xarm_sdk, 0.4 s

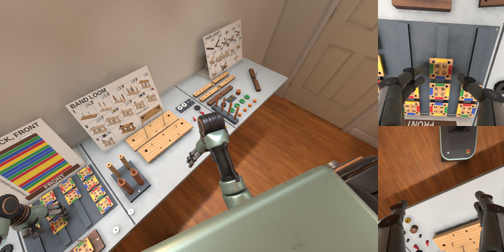R 393 -216 135, 0 0 -100, 0 100 0, 126, tips 0 -75 146, 12 74 147, -12 74 147. L 404 432 50, 0 0 -100, -38 92 0, 64, tips 0 41 146, 12 -40 147, -12 -40 146. Base. Camera 121 -27 787, 56 -23 -80, -38 -92 0
right.set_servo_cartesian([392.7, -216.1, 135.0, -180.0, -0.1, 180.0])
right.set_gripper_position(850)
right.move_thumb(0.0, -74.9, 145.6)
right.move_index(11.5, 73.6, 146.7)
right.move_middle(-11.5, 73.6, 146.7)
left.set_servo_cartesian([404.3, 431.6, 49.7, -179.9, 0.0, -157.6])
left.set_gripper_position(428)
left.move_thumb(0.0, 40.9, 145.6)
left.move_index(11.5, -39.9, 146.6)
left.move_middle(-11.5, -39.6, 146.3)
base.move(0.0, 0.0, 0.0)

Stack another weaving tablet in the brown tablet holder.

right.set_servo_cartesian([393.1, -216.1, 134.8, -180.0, -0.1, 180.0])
left.set_servo_cartesian([403.5, 430.9, 38.1, -179.9, 0.0, -157.6])
left.set_gripper_position(433)
left.move_thumb(0.0, 41.5, 145.6)
left.move_index(11.5, -39.4, 146.6)
